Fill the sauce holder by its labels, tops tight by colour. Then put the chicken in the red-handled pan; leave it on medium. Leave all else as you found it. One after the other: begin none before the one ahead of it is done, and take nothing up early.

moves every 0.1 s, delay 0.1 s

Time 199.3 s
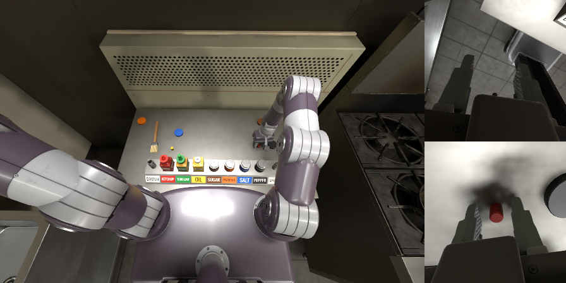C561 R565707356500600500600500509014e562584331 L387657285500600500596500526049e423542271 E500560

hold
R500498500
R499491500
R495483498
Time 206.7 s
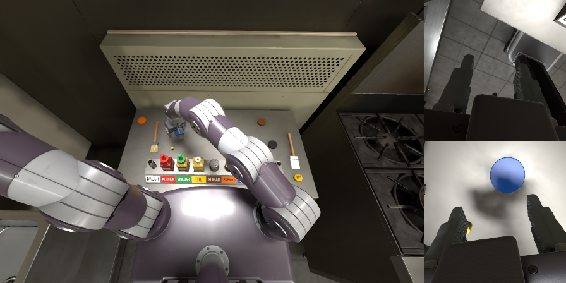C561 R452695371485597517579501562073e499599319 L387657285500600500596500526049e424542271 E500560

R504507507
hold
hold
hold
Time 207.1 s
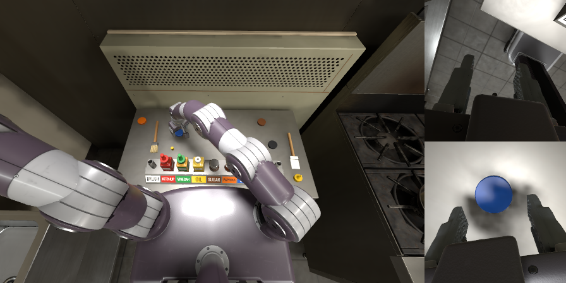C561 R453698375483597520577500564073e499601320 L387657285500600500596500526049e424542271 E500560

R499504501
R497509502
R496514503
R495516505
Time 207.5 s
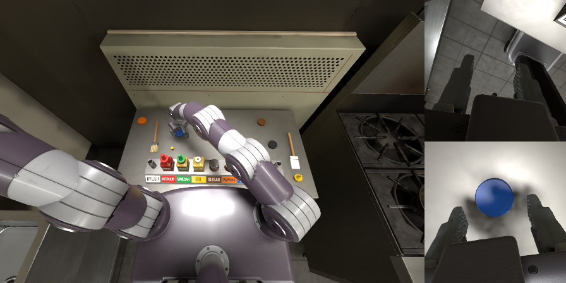C561 R452701376483597520577500564073e499607321 L387657285500600500596500526049e424542271 E500560

R496513504
R498509503501500500460
R499504501501500500460
R500500499500500500460
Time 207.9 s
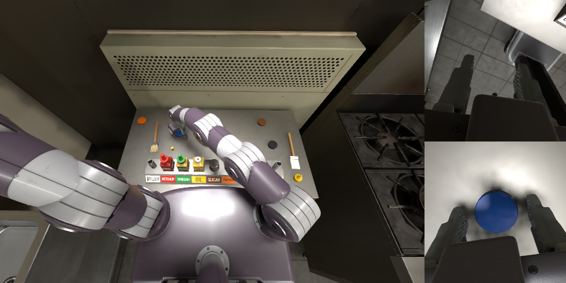C561 R450707378484597520577500564051e499615321 L387657285500600500596500526049e424542271 E500560

R501499499500500500490
R502498499500500500490
R503492498500500500490
R507484495500499500500
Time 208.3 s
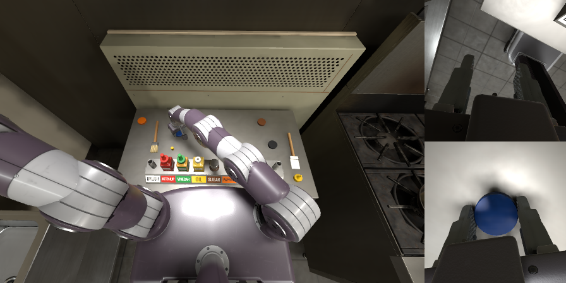C561 R450706378484597520577500564050e499614321 L387657285500600500596500526049e424542271 E500560

R522477486500498499500
R537473476500496497500
R546473470499495496500
R549474468499494496500
